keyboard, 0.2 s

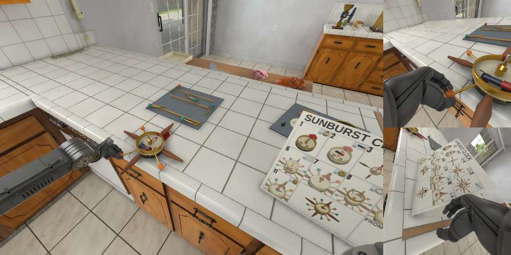R 636 396 6, 0 100 0, -24 0 97, 32, tips 13 17 104, 20 61 105, 5 62 106, -8 34 55, -18 32 50. L -293 522 412, 45 88 17, 52 -10 -85, 15, tips 12 -24 104, 20 -51 105, 5 -53 105, -8 -33 50, -17 -32 46. Base. Head -14 42. Camera 553, 0 67 74, 100 0 0

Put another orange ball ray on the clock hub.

L> x15 thumb 0 2 1
